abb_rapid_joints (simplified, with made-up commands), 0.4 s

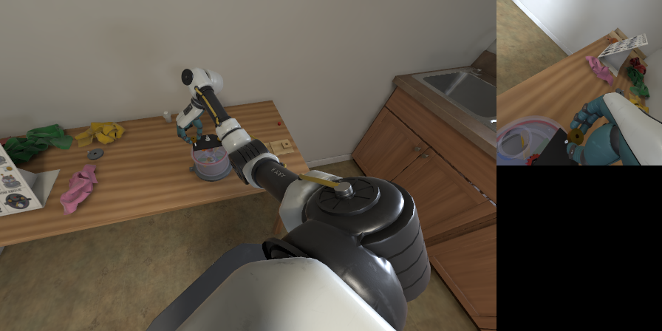R joints 48 16 66 48 -103 -65, 581 -260 168, -2 0 -100, 33 94 0, 18, tips 15 29 124, 24 63 126, 6 63 125, -10 43 56, -22 42 51. Torso joints 456. Base. Head -43 53. Camera 47 -55 690, 44 -41 -80, -68 -73 0
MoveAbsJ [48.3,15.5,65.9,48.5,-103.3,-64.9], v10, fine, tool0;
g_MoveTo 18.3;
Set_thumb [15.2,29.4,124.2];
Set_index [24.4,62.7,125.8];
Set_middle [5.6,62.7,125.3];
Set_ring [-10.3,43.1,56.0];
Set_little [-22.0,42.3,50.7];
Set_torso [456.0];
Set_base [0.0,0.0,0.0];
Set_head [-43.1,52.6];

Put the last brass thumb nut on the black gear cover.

MoveAbsJ [48.4,15.7,63.9,48.9,-101.8,-65.8], v30, fine, tool0;
g_MoveTo 3.3;
Set_thumb [16.3,39.4,121.6];
Set_index [23.4,57.2,124.4];
Set_middle [6.4,58.6,123.5];
Set_ring [-10.6,42.6,55.8];
Set_little [-21.5,41.8,51.0];
Set_base [0.2,0.0,0.0];
Set_head [-42.9,52.6];
